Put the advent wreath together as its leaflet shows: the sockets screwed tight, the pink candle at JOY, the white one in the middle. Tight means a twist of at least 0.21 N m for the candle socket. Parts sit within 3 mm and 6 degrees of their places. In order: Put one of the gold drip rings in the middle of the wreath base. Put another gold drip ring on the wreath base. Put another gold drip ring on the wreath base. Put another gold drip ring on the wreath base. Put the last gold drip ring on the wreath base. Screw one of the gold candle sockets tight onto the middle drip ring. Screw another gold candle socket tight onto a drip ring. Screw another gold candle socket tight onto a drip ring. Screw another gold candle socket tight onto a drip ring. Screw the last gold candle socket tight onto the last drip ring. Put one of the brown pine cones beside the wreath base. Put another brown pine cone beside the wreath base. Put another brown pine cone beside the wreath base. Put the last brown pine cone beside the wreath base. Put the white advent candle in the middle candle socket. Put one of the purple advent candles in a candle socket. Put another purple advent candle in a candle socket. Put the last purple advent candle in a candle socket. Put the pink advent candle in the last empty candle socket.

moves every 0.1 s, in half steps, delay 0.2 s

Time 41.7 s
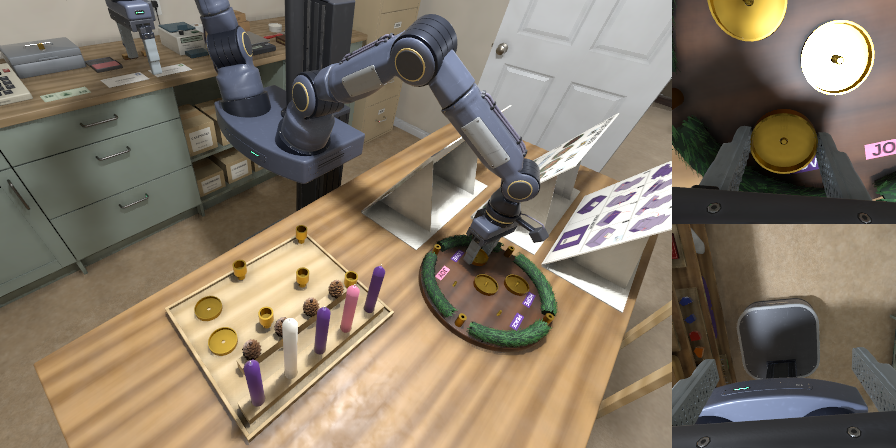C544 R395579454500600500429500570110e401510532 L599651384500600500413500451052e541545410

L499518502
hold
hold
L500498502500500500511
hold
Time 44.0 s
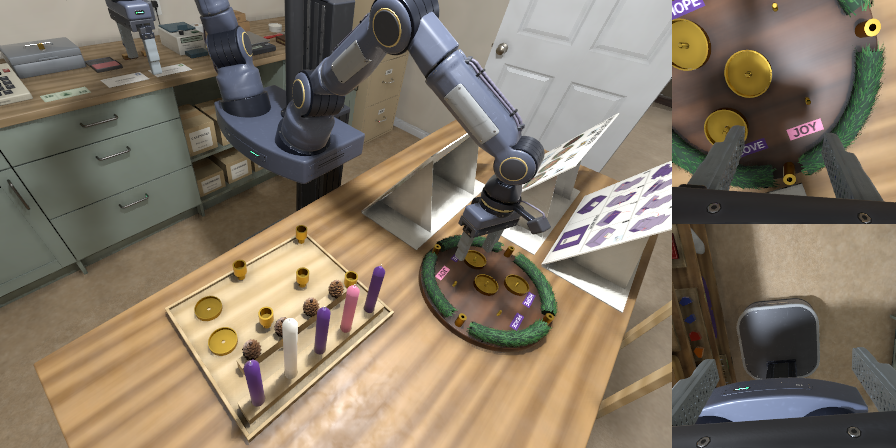C544 R395579454500600500429500570110e401510532 L583633369502600496407500463063e530534413

L397502464496512499500
L395502479496510499500
L390502486496510501500
L391502492498510500500
L392502494498510499500
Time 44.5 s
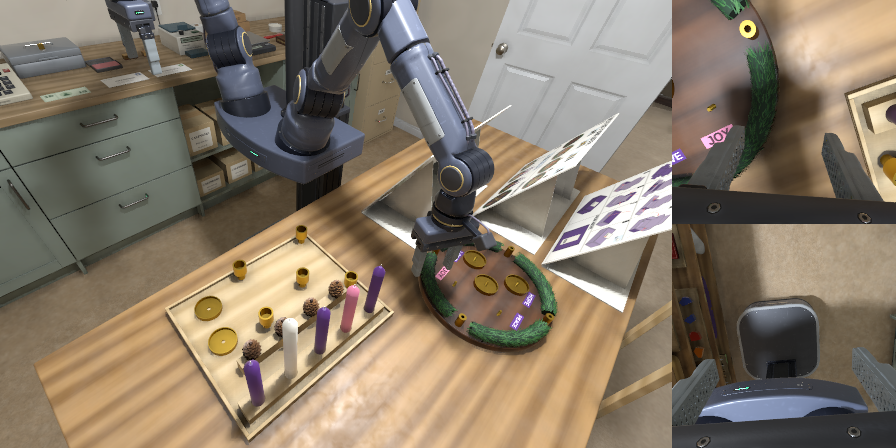C544 R395579454500600500429500570110e401510532 L557634358503600492404500472063e521529414

L392502494496510499500
L393502492496510501500
L391502492496510501500
L392502494496510501500
L390500495496510501500
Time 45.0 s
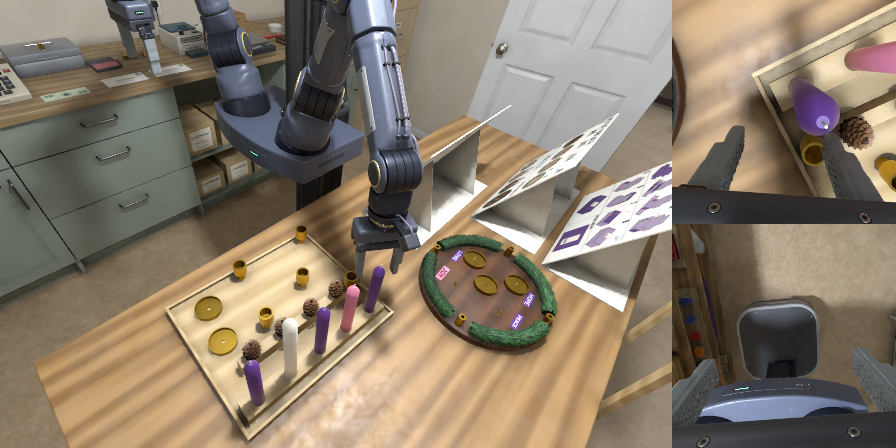C544 R395579454500600500429500570110e401510532 L528635355502599489402500481063e512523417

L390502493498510500500
L391502492498510499500
L393502492496510499500
L392502484496512501500
L395502473496512501500
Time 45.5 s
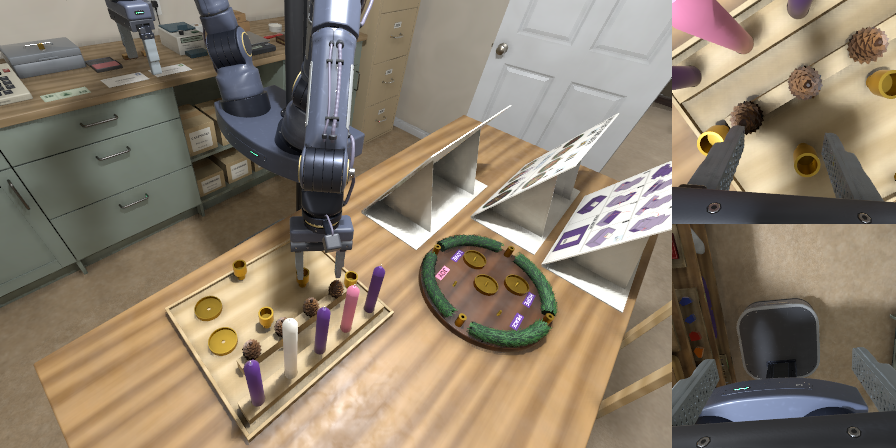C544 R395579454500600500429500570110e401510532 L499636353502599486401501490063e502522416

L400502460496510501500
L408502448496510501500
L413502436496510501500
L420506430496510501500
L431522434496512501500
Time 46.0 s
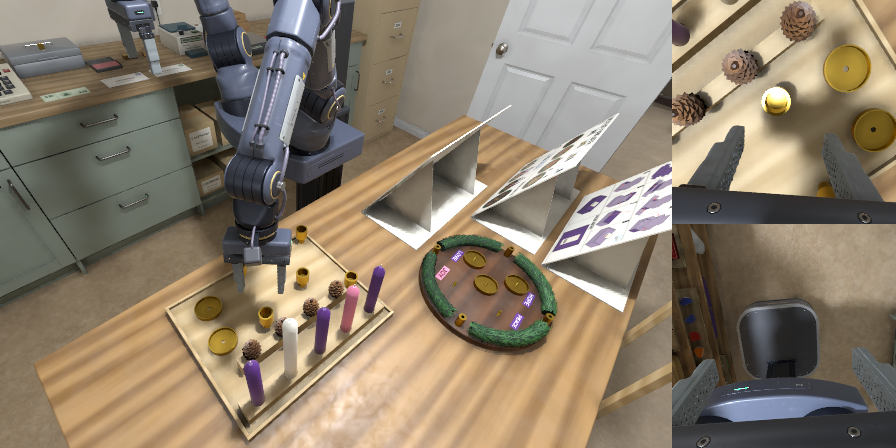C544 R395579454500600500429500570110e401510532 L472637342501599483400501500063e490527410

L441542442494512501500
L465552463494510501500
L487548487496506501500
L500528498
L500508502
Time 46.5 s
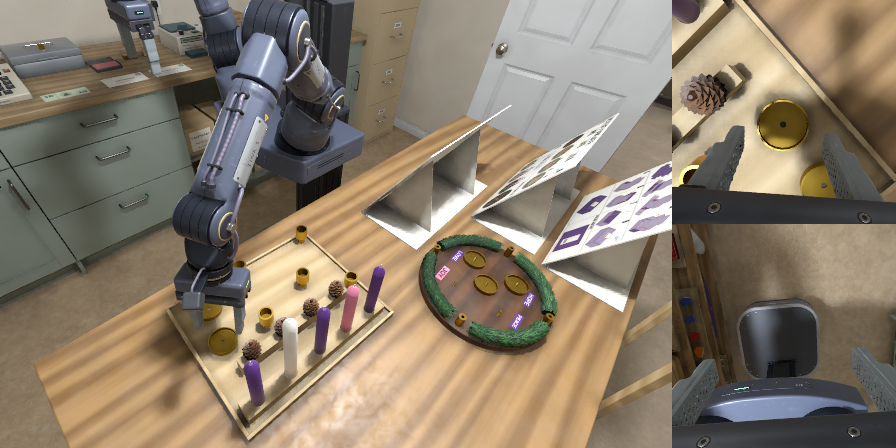C544 R395579454500600500429500570110e401510532 L458647327499598480400500509063e479541399

L500498502
hold
hold
L502516501
L502532500
L502536501
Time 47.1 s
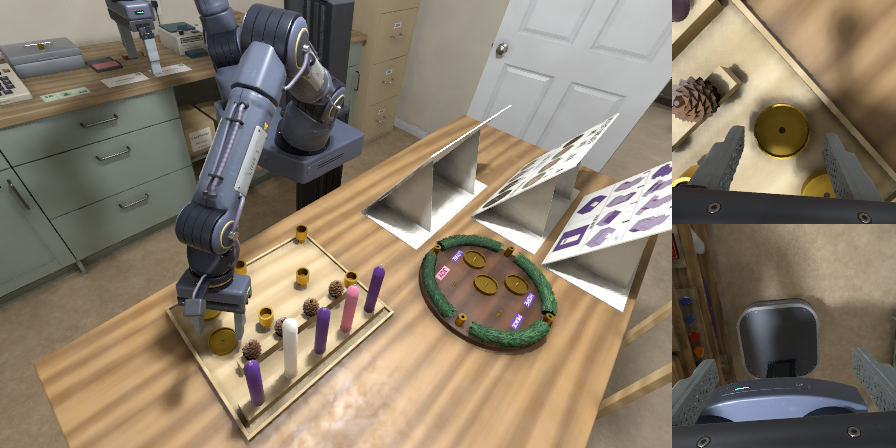C544 R395579454500600500429500570110e401510532 L458650327498598479400500510063e478543397

L502528501
L501516504
hold
hold
hold
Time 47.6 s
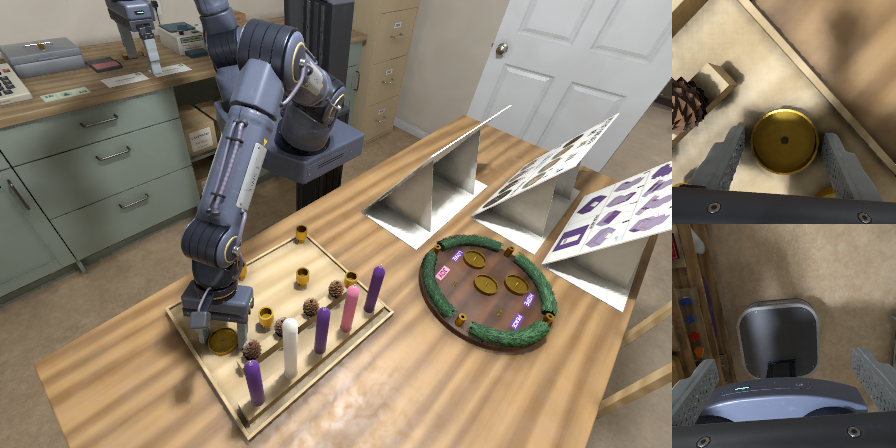C544 R395579454500600500429500570110e401510532 L458657327498598480400500510063e477548395

L500496502498502500460
L500498502498502500460
L500498502500500500460
L500498502500500500460
L500498502500500500490
L500498502500500500490
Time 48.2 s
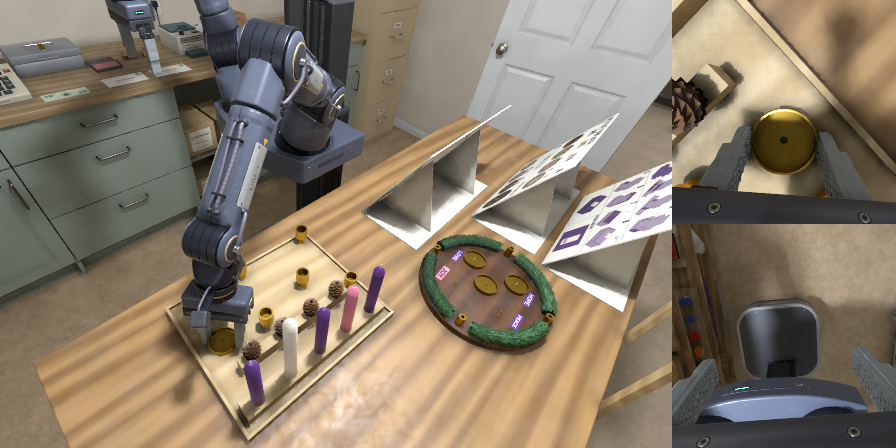C544 R395579454500600500429500570110e401510532 L458657327498598479401500510053e478547395

L500498502500500500490
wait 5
L500488502
L500474502
L507440503
L515408505
L532392507
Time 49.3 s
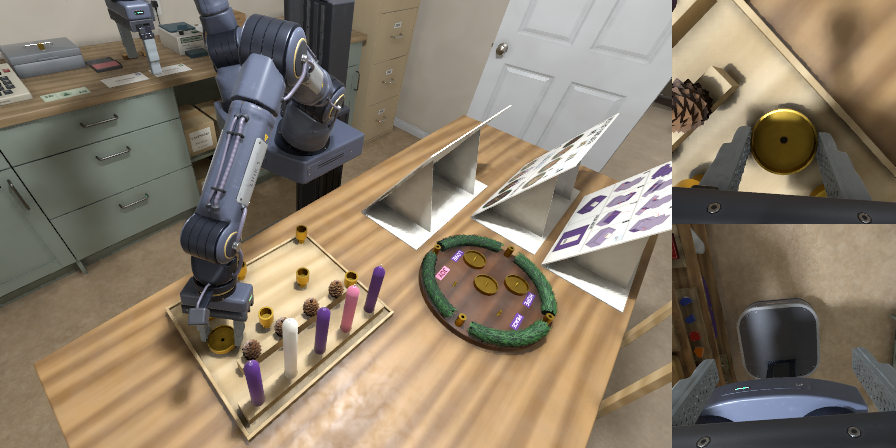C544 R395579454500600500429500570110e401510532 L458654327498598479401500511053e478546395

L548400511
L560408511
L568408511
L573410512
L571412512
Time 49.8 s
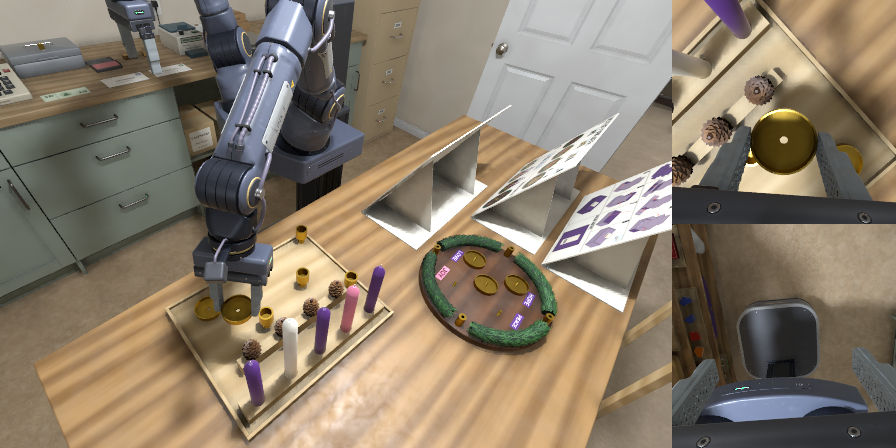C544 R395579454500600500429500570110e401510532 L469628328498598479401500511053e487532405

L570412510
L570410510
L571412512
L573412512
L579418512500498500500
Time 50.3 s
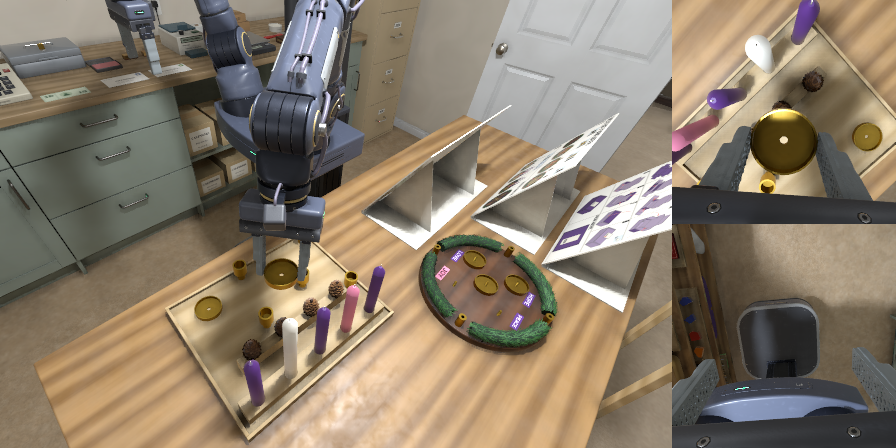C544 R395579454500600500429500570110e401510532 L488605331498598479401500511053e500522416

L585430513
L598442514
L603458517
L609476518
L609488518
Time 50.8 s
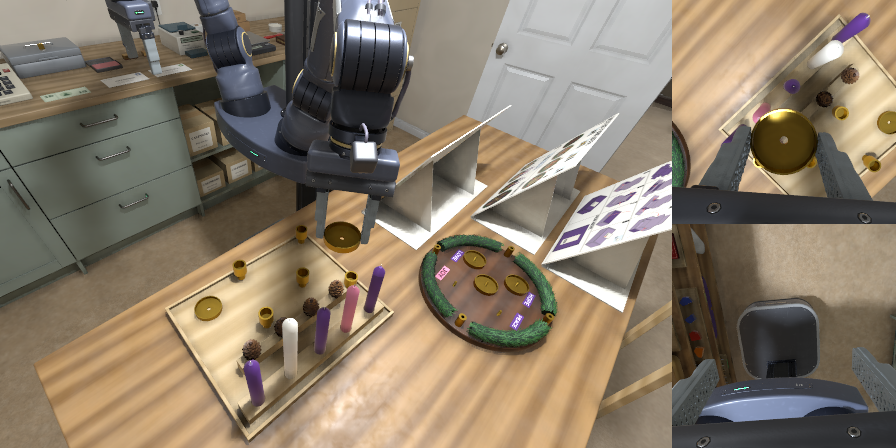C544 R395579454500600500429500570110e401510532 L511586334497598479400500510053e508518423

L610496515
L610500515500500498500
L608512516
L607524518
L601540518
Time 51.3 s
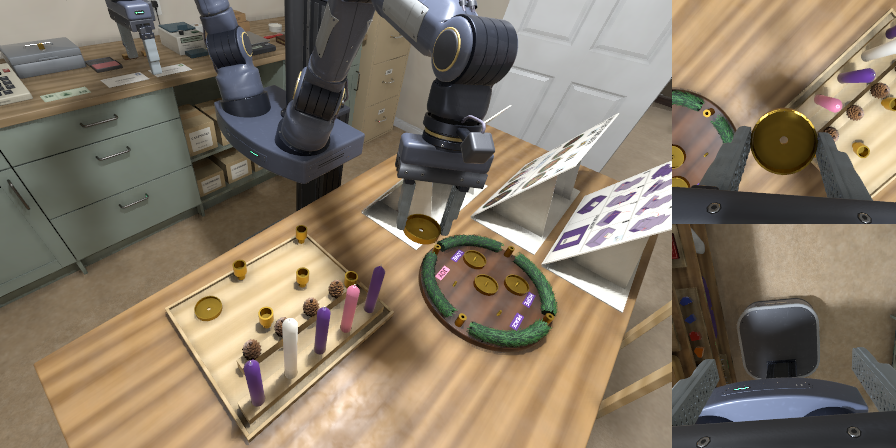C544 R395579454500600500429500570110e401510532 L541585338498598479401500510053e514520423

L594556515
L585570513
L575576513500498498500
L571582514
L571584512
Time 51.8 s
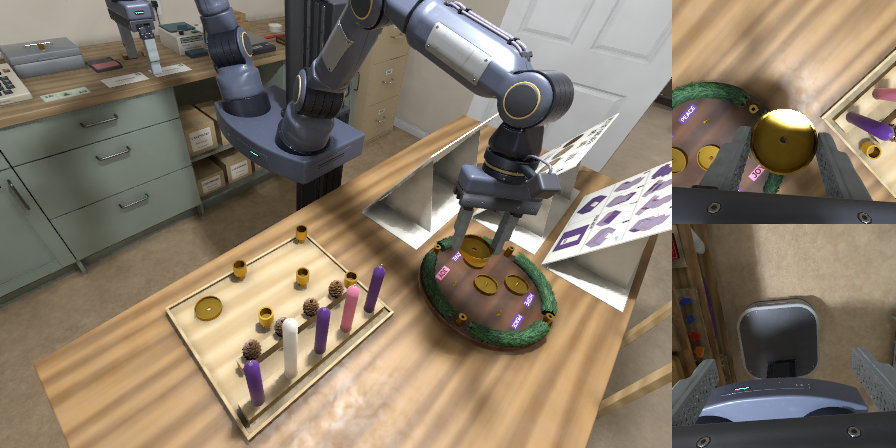C544 R395579454500600500429500570110e401510532 L566600341498598480400500510053e521526416

L571584512
L571584512
L570582510
L571584512
L569582513
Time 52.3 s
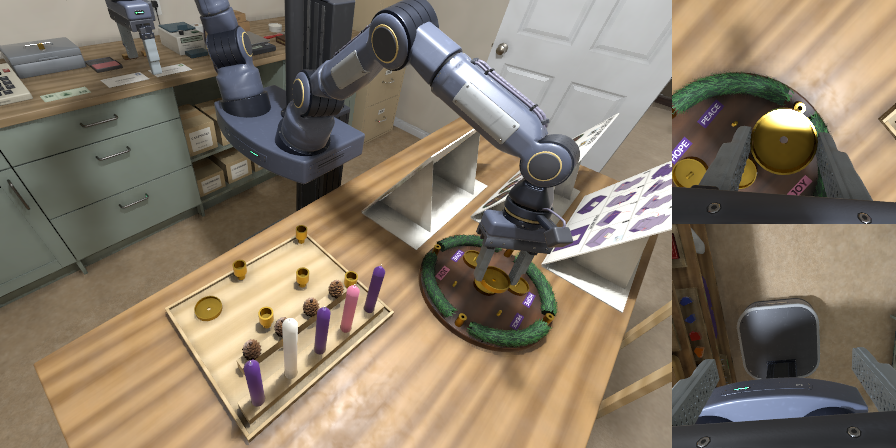C544 R395579454500600500429500570110e401510532 L585623344498598480400500509053e531539408

L566582511
L547572508
L524558507
L507528504
hold
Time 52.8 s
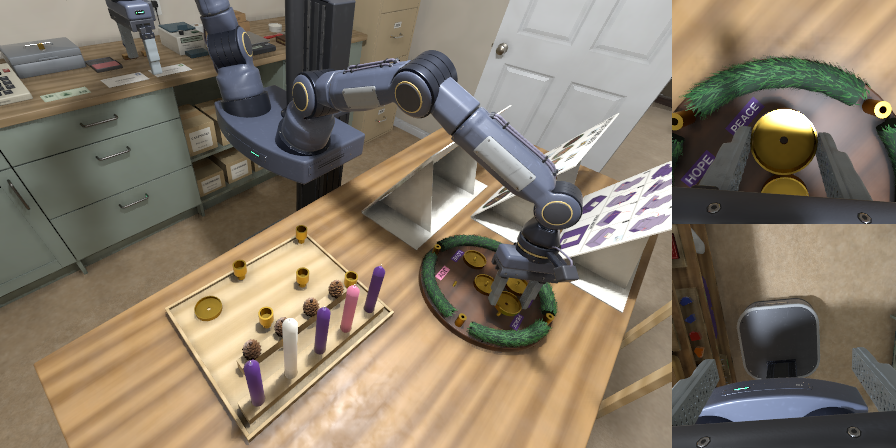C544 R395579454500600500429500570110e401510532 L600643346498598480400500509053e543557404

L499498502
hold
hold
hold
L499506502
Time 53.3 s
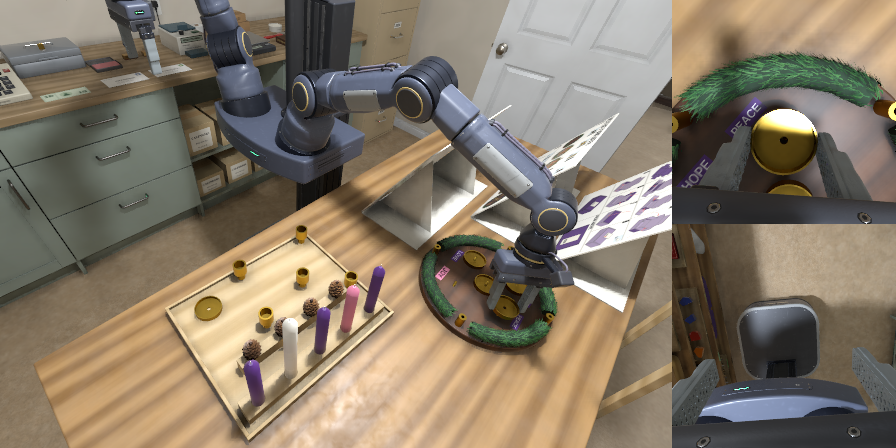C544 R395579454500600500429500570110e401510532 L601647346499598479400501509053e545559403

L497514505499500502500
L497512505
L501502504
hold
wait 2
L499502502
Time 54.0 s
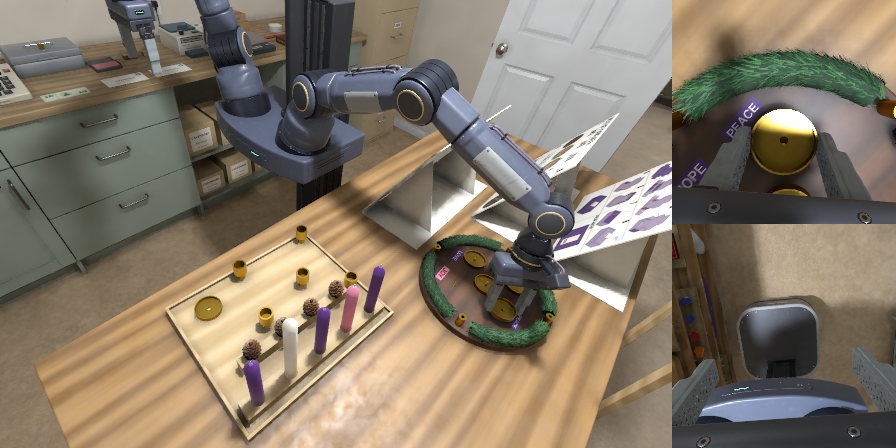C544 R395579454500600500429500570110e401510532 L600650346498598479400499509053e545561403

L499508502
hold
L500500502
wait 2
L500510502
L500522502
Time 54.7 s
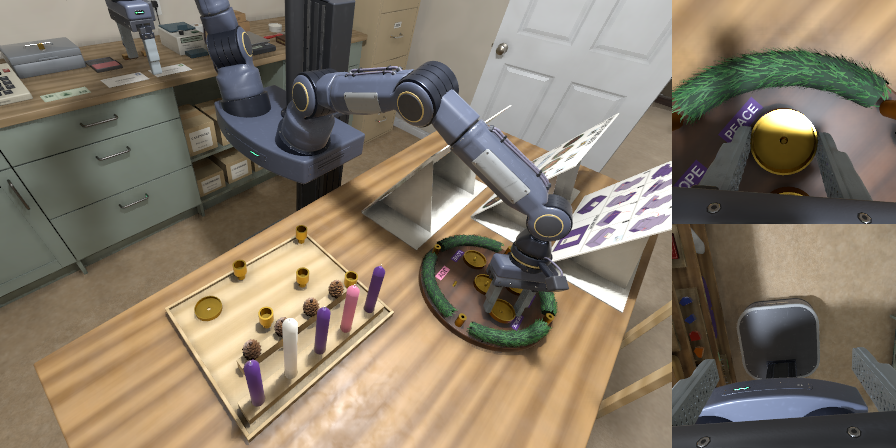C544 R395579454500600500429500570110e401510532 L600651346498598479400499509053e545561403

L499518502
hold
hold
hold
L500498502500500500510
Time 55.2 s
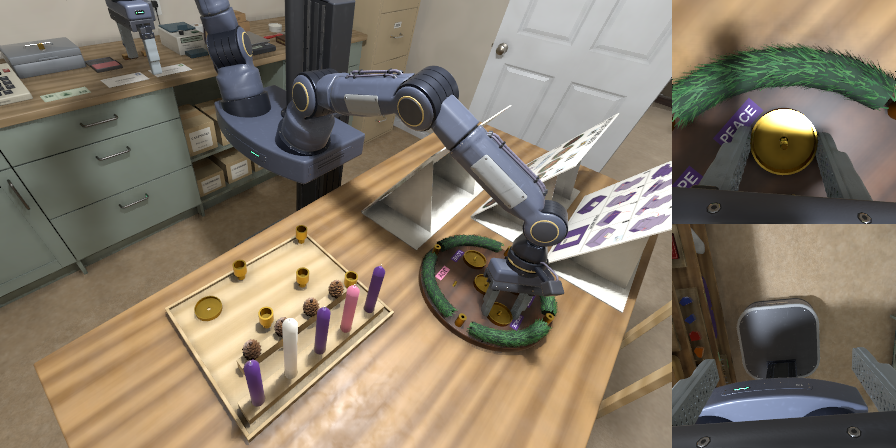C544 R395579454500600500429500570110e401510532 L600654346498598479400500509053e546563403

hold
hold
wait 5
L499488504
L497474505
L485444506501498498500
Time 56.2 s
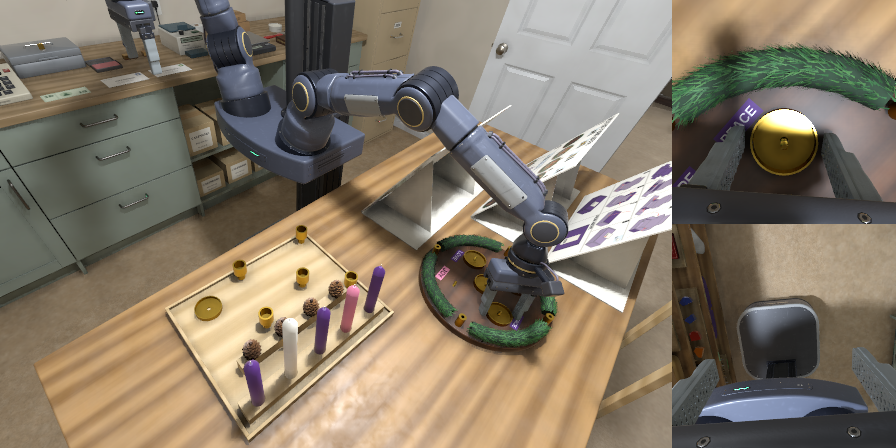C544 R395579454500600500429500570110e401510532 L600654346498598479400500509063e546563403

L466422512504498499500
L435434519504498499500
L408468528504498501500
L392490529504498501500
L392498531504498499500
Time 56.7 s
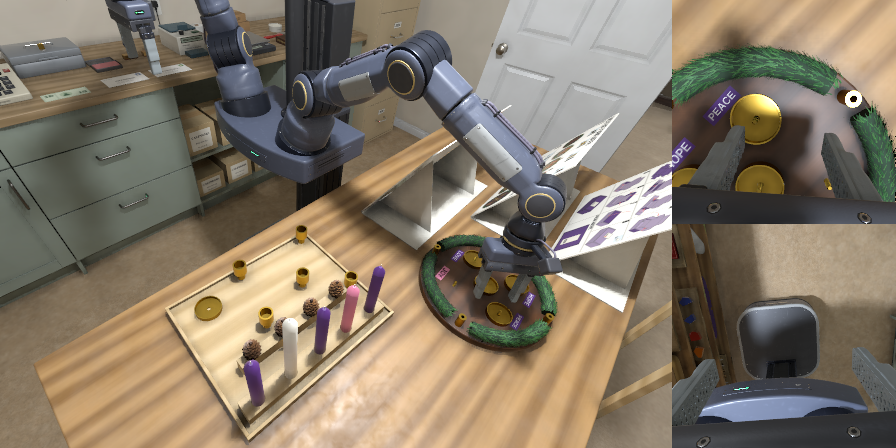C544 R395579454500600500429500570110e401510532 L590641349499598481400500508063e539550405

L392502531506498499500
L390502530
L392502529504498501500
L392502531504498501500
L388504532504498501500
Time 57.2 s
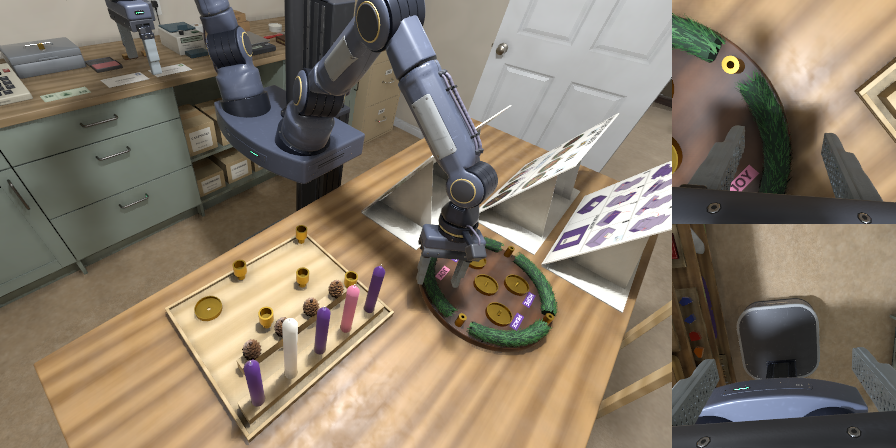C544 R395579454500600500429500570110e401510532 L561641356500599484400501506063e524533410

L392502531504498501500
L392502529504498501500
L392502529504498501500
L388502532504500501500e452482515
L392502529504500499500e454484513
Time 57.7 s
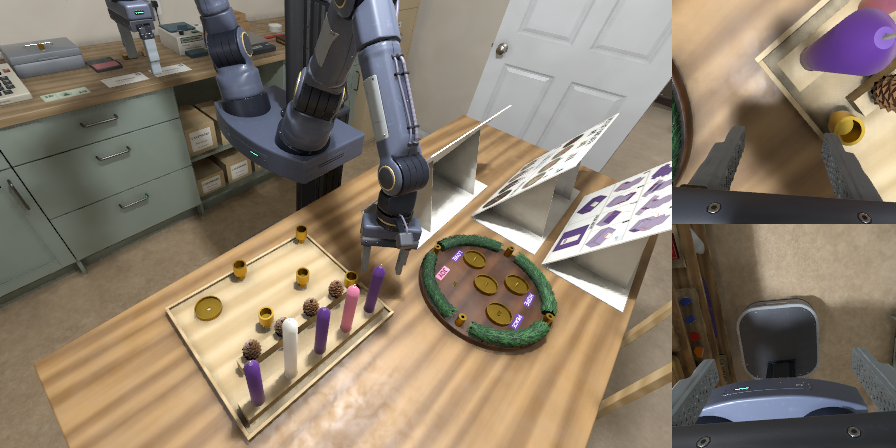C544 R395579454500600500429500570110e401510532 L532642364500599488400500504063e513524416

L389502526504498499500e455488508
L390502519504498501500e454492505
L391502509504498501500
L390502495504498501500
L392502476504498501500
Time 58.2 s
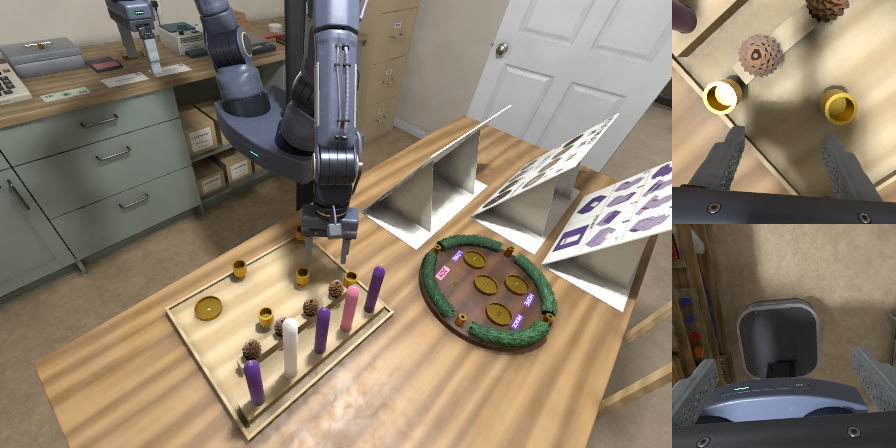C544 R395579454500600500429500570110e401510532 L506643369500600491400500503063e501520419

L395504463504498501500
L399502456504498501500
L400502451
L402502449502498501500
L404502448504498501500
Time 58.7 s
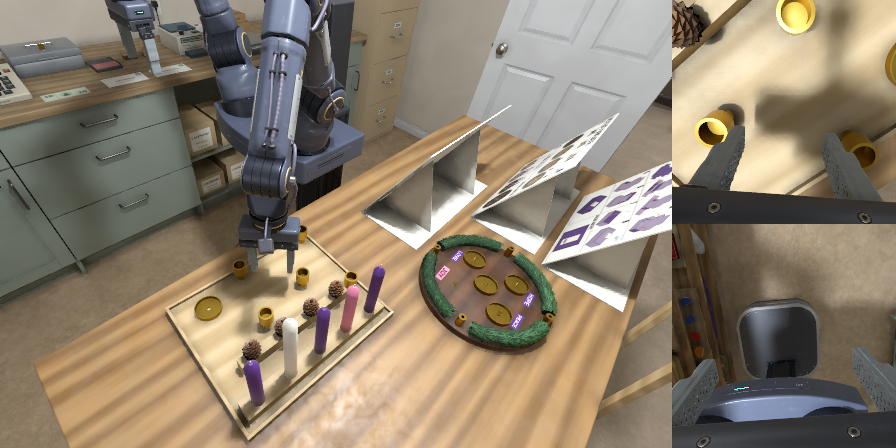C544 R395579454500600500429500570110e401510532 L475644360500600496400500501063e484525414

L402502449
L407504452502500500500
L433518466502498500500
L462530480502498501500
L488522493
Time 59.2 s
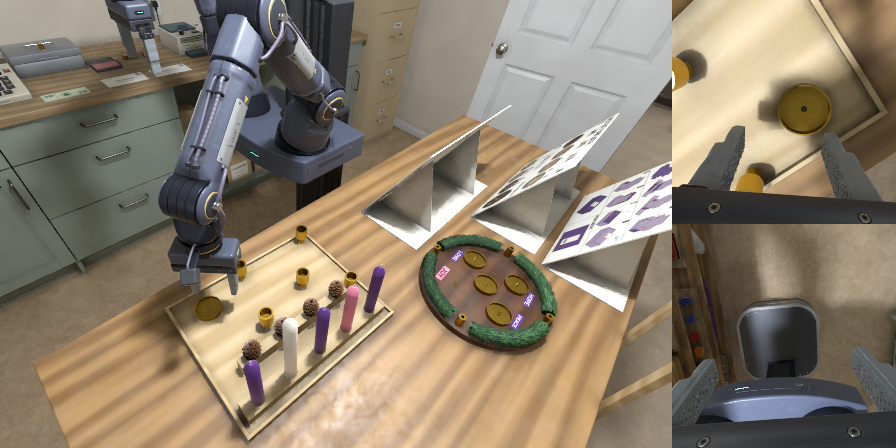C544 R395579454500600500429500570110e401510532 L449646346501600499400501500063e469537406

L498506499
hold
hold
hold
L502516501
L502534501
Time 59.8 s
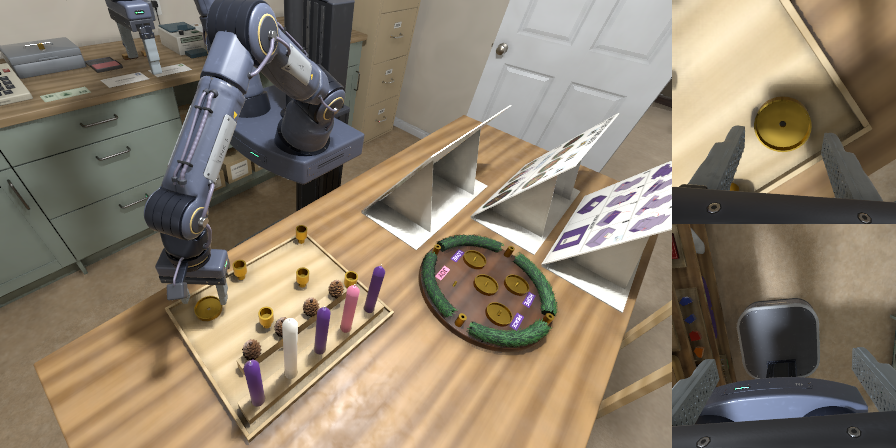C544 R395579454500600500429500570110e401510532 L446650344500600500400500499063e465542403

L502538501
L500530502
L500514502
hold
L502498501
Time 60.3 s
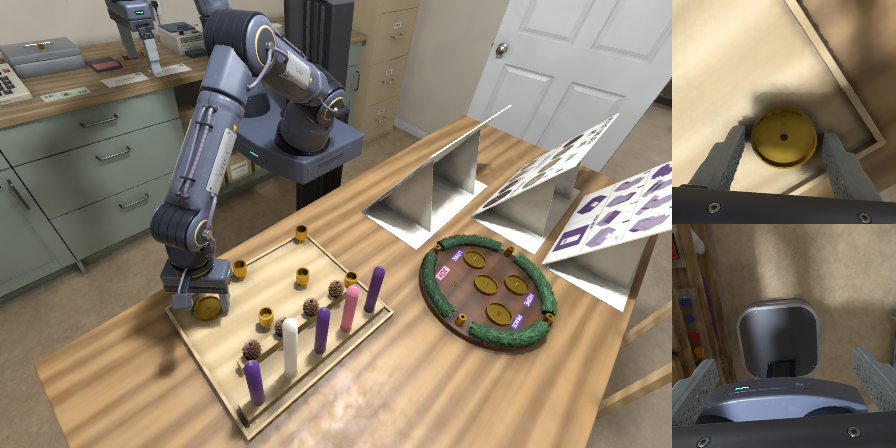C544 R395579454500600500429500570110e401510532 L446656344500600500400500499063e464546401

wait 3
L500498502500500500460
L500498502500500500460
L500498502500500500460
hold
L500498502498500500490
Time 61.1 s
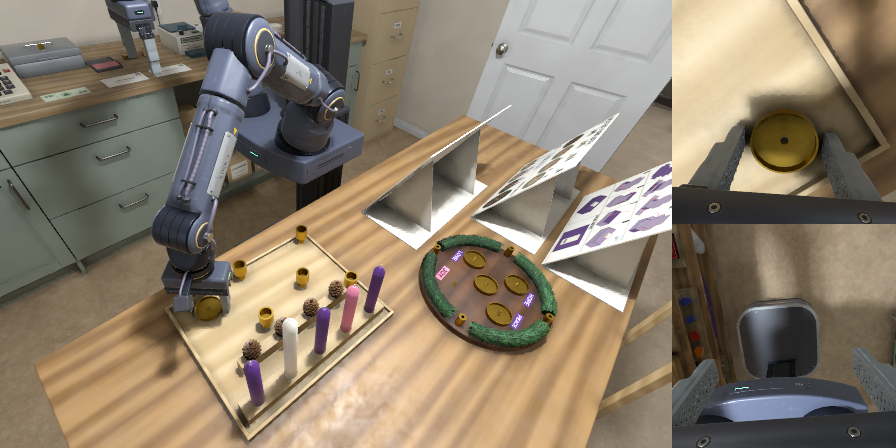C544 R395579454500600500429500570110e401510532 L447658344500600500400500499056e464547400

L500498502498500500490
L500498502500500500490
hold
hold
hold
